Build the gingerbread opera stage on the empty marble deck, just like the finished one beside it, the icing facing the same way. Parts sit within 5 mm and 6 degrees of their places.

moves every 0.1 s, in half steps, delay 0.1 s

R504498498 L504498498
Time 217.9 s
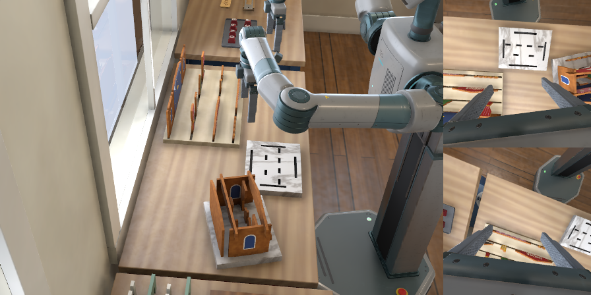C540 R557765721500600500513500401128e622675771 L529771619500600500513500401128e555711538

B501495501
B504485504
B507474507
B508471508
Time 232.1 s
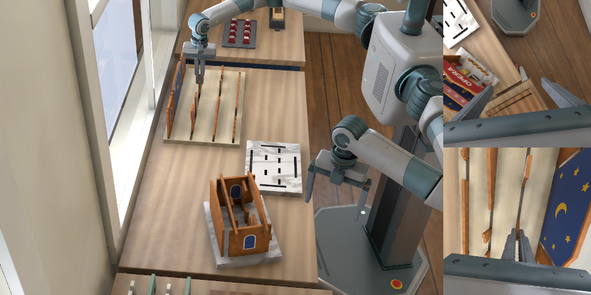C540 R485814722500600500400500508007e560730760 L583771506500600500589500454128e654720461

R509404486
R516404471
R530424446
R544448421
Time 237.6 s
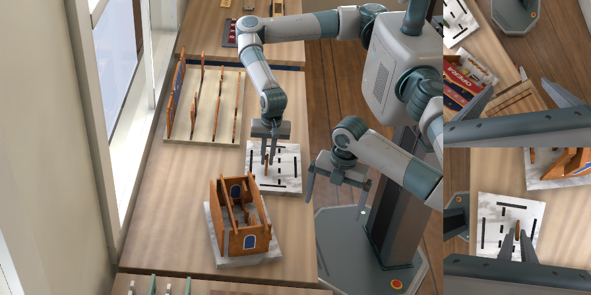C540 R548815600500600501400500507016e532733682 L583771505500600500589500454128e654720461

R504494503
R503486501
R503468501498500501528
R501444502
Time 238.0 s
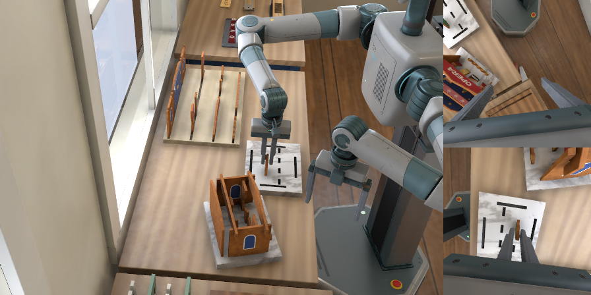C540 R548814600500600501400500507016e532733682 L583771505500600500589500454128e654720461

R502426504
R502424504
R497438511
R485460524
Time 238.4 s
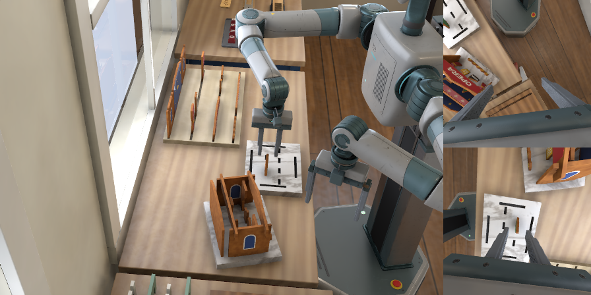C540 R548804600499600500400499507044e532727683 L583771505500600500589500454128e654720461

R468480546
R448492572
R431498597
R416498616
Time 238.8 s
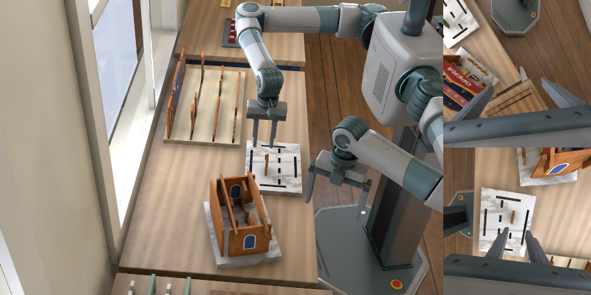C540 R542800607499600500400499507044e532724690 L583771505500600500589500454128e654720461

R408498627
R405498633e521492622
R403498634
R403498634
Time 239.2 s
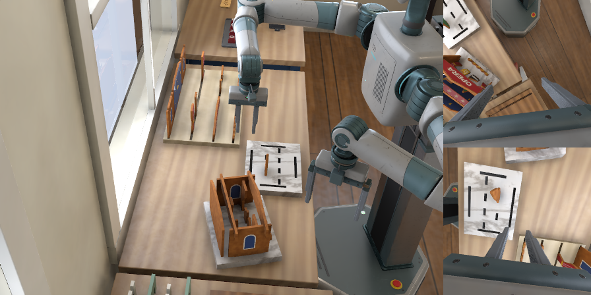C540 R527800627500600500400500507044e534724709 L583771505500600500589500454128e654720461

R403498634
R403498634
R401498635
R401498635
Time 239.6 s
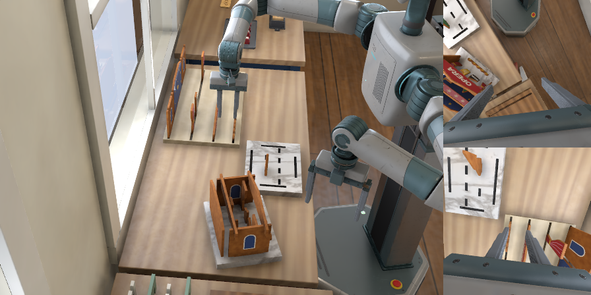C540 R511800649500600500400500507044e539723727 L583771505500600500589500454128e654720461

R403498634
R403500634500502500500e522498547
R409502629
R416504616
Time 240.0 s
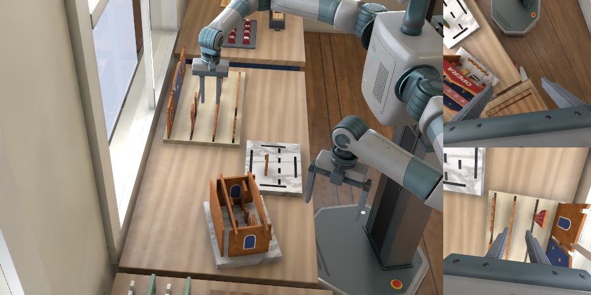C540 R495800670500600500400500508044e545724738 L583771505500600500589500454128e654720461

R432506594501500502500
R450506569
R469504545
hold
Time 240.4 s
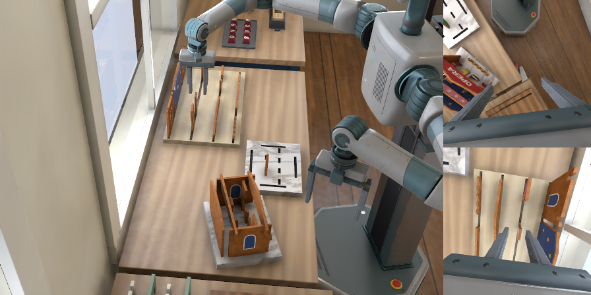C540 R484801685501600500400501508044e547724742 L583771506500600500589500454128e654720461

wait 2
R501498502
hold
R501500502
R501508502
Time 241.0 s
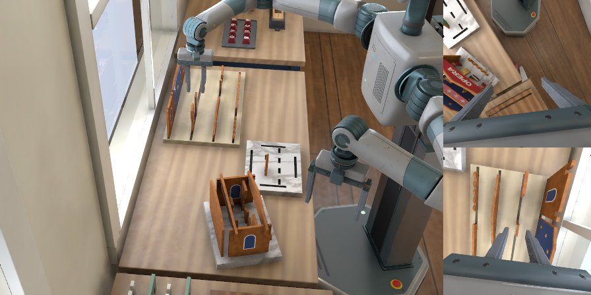C540 R483801687500600500400500508044e547724742 L583771505500600500589500454128e654720461

R501520502
R501540502
R501558502
R503562501
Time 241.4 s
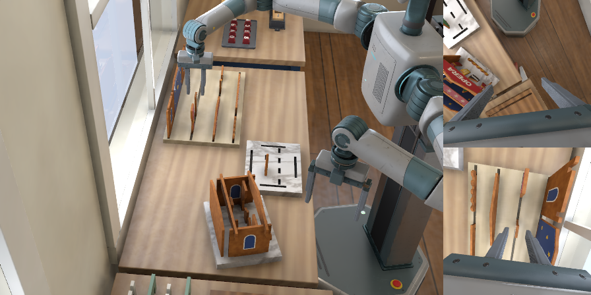C540 R483804687500600500400500508044e547726742 L583771505500600500589500454128e654720461

R503554501
R503532501
R503516501500500500460
R503504501500500500460
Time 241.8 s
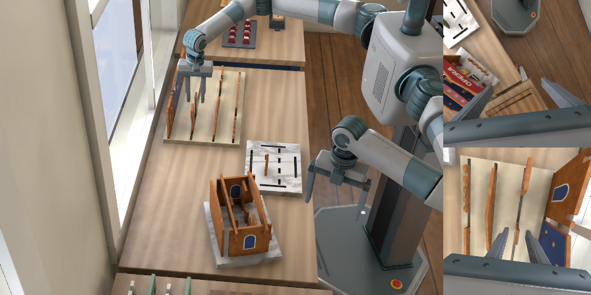C540 R483814687500600500400500508044e547730741 L583771505500600500589500454128e654720461

R503500501500500500470
R501500502
hold
R501490502
R503478501
R503452501
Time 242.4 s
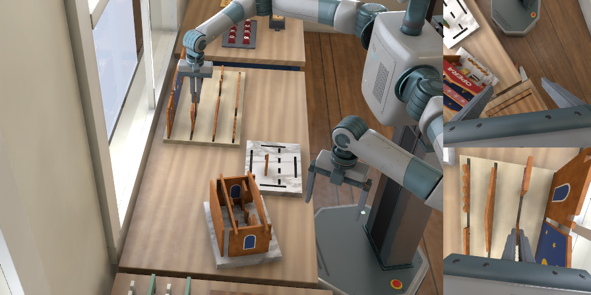C540 R483814687500600500400500508007e547731741 L583771505500600500589500454128e654720461

R504424498
R514406488
R529402474e501450502 Le497500499
R552420453e499454498
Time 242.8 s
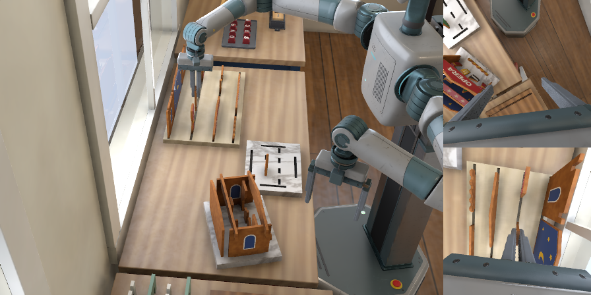C540 R483804686500600500400500508007e547726742 L583771505500600500589500454128e654720461

R571442433
R592468412
R605484398
R612494390
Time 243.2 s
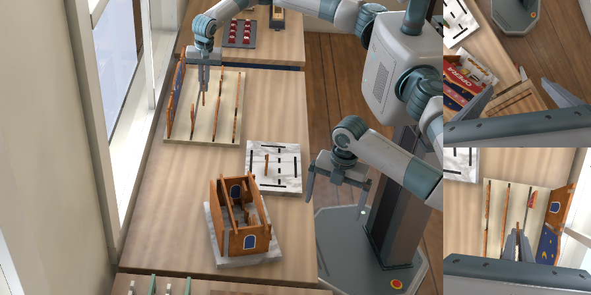C540 R491794679499600500400499508007e547720742 L583771505500600500589500454128e654720461

R615498388
R617498387
R619500386
R616498385e467494427
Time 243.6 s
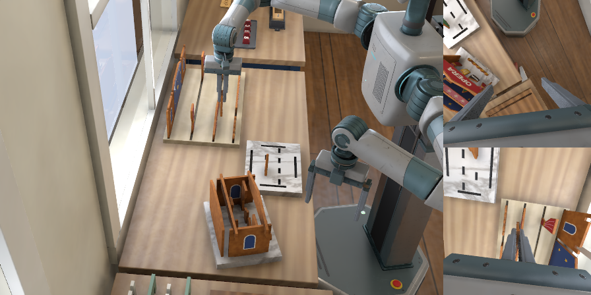C540 R508793661499600501400499508007e544719736 L583771505500600500589500454128e654720461

R616500385
R616498385
R617502387
R610512395
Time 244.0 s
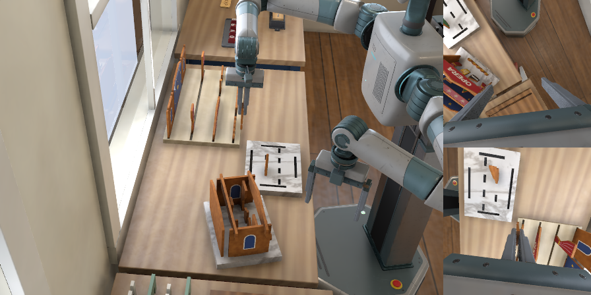C540 R526793642500600501400500508007e538718723 L583771505500600500589500454128e654720461

R598530406
R578552425
R558572447
R536570470e494544458
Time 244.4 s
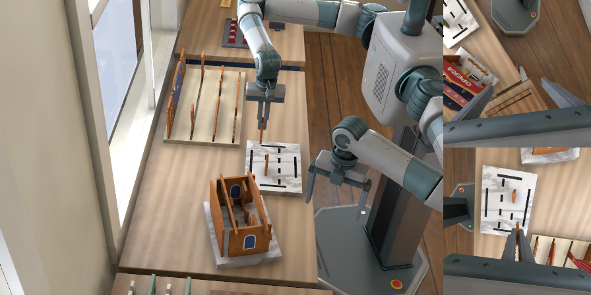C540 R543796625500600501400500508007e534721707 L583771505500600500589500454128e654720461

R519556485
R509534495
hold
hold
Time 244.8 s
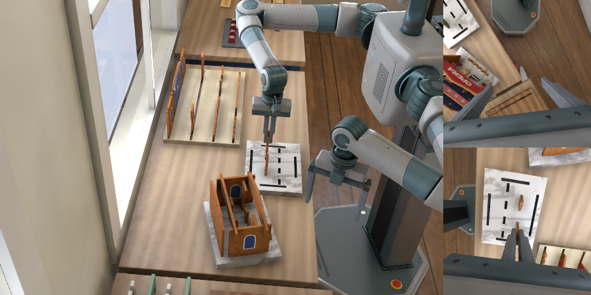C540 R549807619500600500400500508007e533727701 L583771505500600500589500454128e654720461

hold
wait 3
R500498504
hold
hold
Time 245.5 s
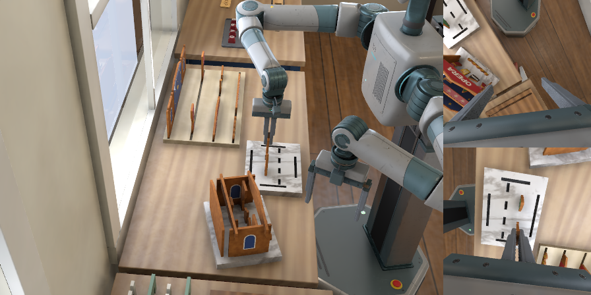C540 R549808619500600500400500508007e533728701 L583771505500600500589500454128e654720461

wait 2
R500500504
R502500508498500501500
R502504508
R501508506
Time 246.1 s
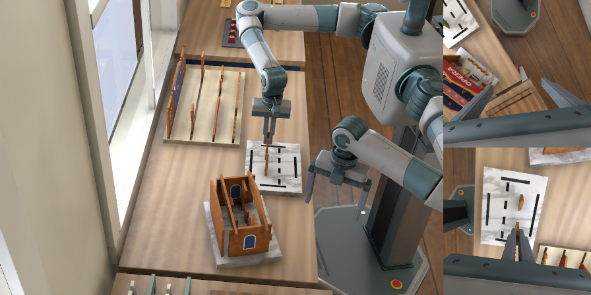C540 R549808619500600500400500508007e533728702 L583771505500600500589500454128e654720461

R502512504
R501512502
R503512501
R501512502
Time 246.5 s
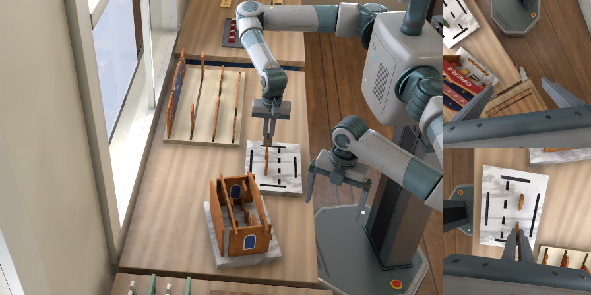C540 R549810620500600500400500508007e533729703 L583771505500600500589500454128e654720461

R501514502
R501514502
R501514502
R501512502
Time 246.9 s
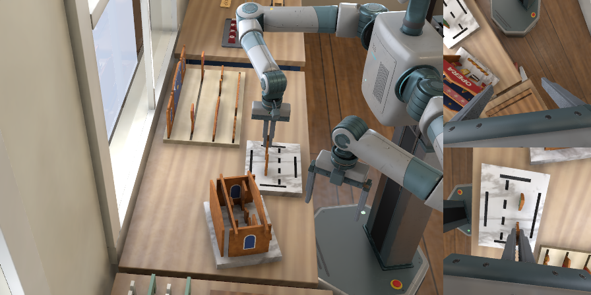C540 R549813620500600500400500508007e533731703 L583771505500600500589500454128e654720461

R501508502
hold
hold
R501498502
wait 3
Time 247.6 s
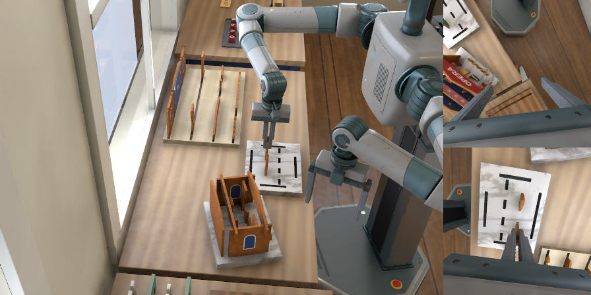C540 R549814620500600500400500508007e533732702 L583771505500600500589500454128e654720461

R501498502500500500510
R501498502500500500509
hold
hold
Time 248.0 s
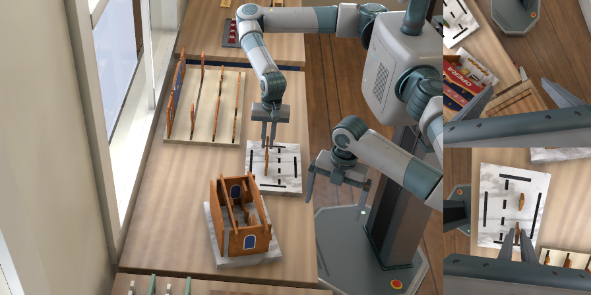C540 R549814620500600500400500508016e533732702 L583771505500600500589500454128e654720461

hold
R502488504
R502474504499500503528
R502450504
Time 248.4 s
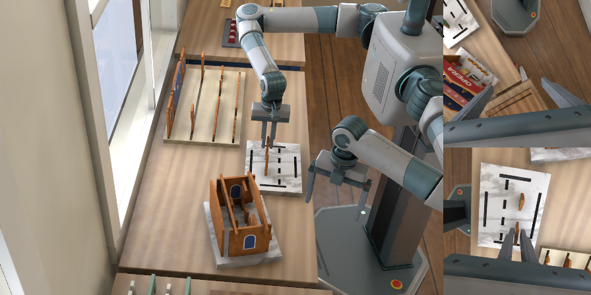C540 R549813620500600500400500508016e533732702 L583771505500600500589500454128e654720461

R504432503
R502430504
R500442509
R493466526
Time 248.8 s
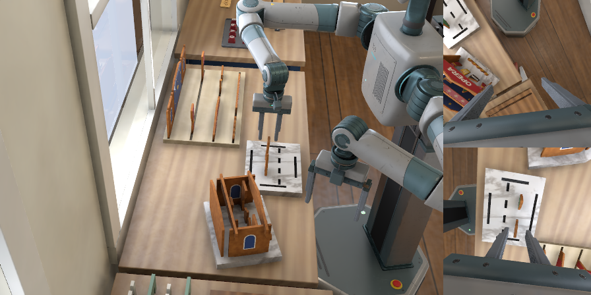C540 R549803620499600499400499508044e533726703 L583771505500600500589500454128e654720461

R487484549
R477494582
R468498611e528494614
R460498636e543492638
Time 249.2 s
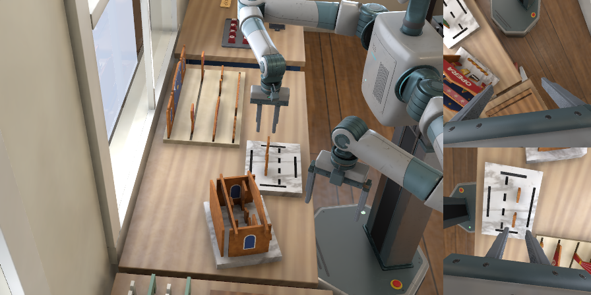C540 R546800628499600499400499508044e534724710 L583771505500600500589500454128e654720461

R457498651e555492649
R454498657e566494648
R453498660e576496645
R453498660502500499500e581498638
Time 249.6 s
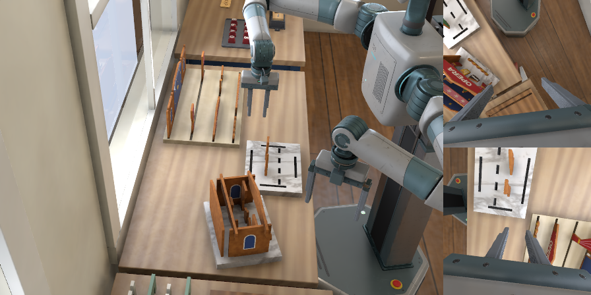C540 R540800649499600499400499508044e543722734 L583771505500600500589500454128e654720461

R453500660e589500627
R453500660e590500616
R454504662e591500606
R451504661e589504593
